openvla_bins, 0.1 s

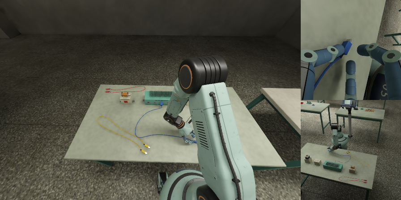R 293 260 673, 67 68 28, -12 48 -87, 25, tips 0 -21 146, 18 10 146, -18 10 146. Base. Camera 736, 0 -62 -78

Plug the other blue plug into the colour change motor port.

130 129 128 128 129 129 46 128 128 128 128 128 128 128 128 128 128 128 128
